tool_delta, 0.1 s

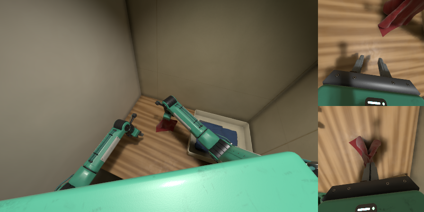R 72 766 482, 4 99 10, 35 -10 93, 2. L -142 809 385, 35 91 22, 78 -15 -60, 44. Base. Head -9 52. Camera 905, 0 79 62, 100 0 0

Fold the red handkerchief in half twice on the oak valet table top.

R501501501500500501502 L500500500 B500500500 E501501
